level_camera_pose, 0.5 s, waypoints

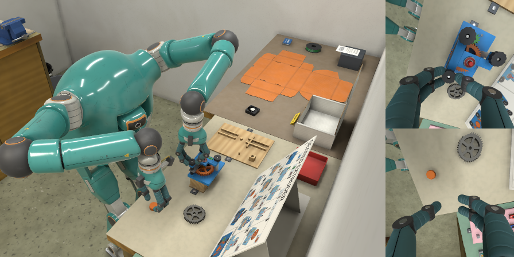R -112 804 639, -1 100 1, 75 1 -66, 29, tips 0 -24 145, 12 22 146, -12 23 146. L 3 811 816, 0 100 0, 98 0 -20, 16, tips 0 17 145, 12 -16 146, -12 -16 146. Base. Camera 1783, 0 64 77, 100 -1 0
R472701410499600501575501434029t500500500i500500500m500500500 L501703454500600500598500480016t500500500i500500500m500500500 B500500500

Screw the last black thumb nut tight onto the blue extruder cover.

R472701410499600501575501434030 L501702453500600501529501404001t500484493i500512495m500512496
